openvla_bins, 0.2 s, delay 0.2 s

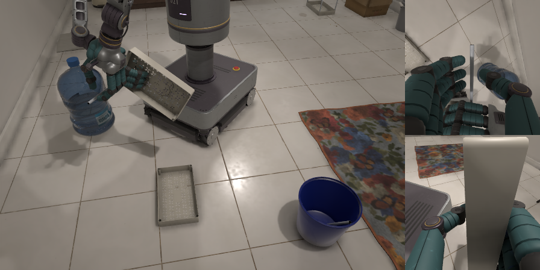R -289 -273 1417, 83 55 7, -32 57 -76, 0, tips 0 -16 231, 37 10 231, 0 9 231, -37 9 230. L -445 -202 1279, -39 64 66, -85 -52 0, 33, tips 0 32 232, 37 -30 234, 0 -29 234, -37 -30 234. Camera 1291, -2 -74 -68

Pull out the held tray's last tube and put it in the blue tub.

128 128 128 128 128 128 0 128 128 128 128 128 128 128 128 128 128 128 128 124 133 134 128 128 128 42 128 128 128 128 128 128 128 128 128 128 128 128
